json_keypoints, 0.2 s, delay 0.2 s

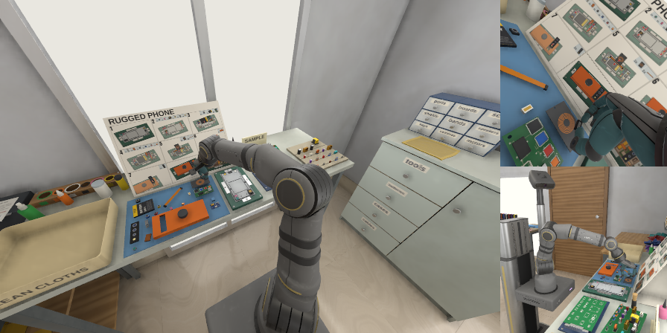R 556 61 883, -1 0 -100, 97 24 -1, 5, tips 14 26 90, 15 50 91, 5 37 57. Base. Camera 16 120 1351, 69 -35 -63, -46 -89 0
{"arm": {"points": [557.5, 61.8, 1003.4, 544.3, 58.5, 883.5, 568.7, 64.5, 883.3], "thumb": [14.4, 26.0, 90.3], "index": [15.1, 50.2, 91.2], "middle": [5.2, 37.1, 57.4]}, "base": [0.0, 0.0, 0.000]}

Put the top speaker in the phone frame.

{"arm": {"points": [556.2, 24.5, 1006.3, 546.8, 18.1, 886.3, 564.9, 31.0, 886.3], "thumb": [14.4, 27.8, 89.6], "index": [15.0, 48.6, 90.7], "middle": [5.2, 36.7, 57.7]}, "base": [0.1, -0.1, 0.000]}
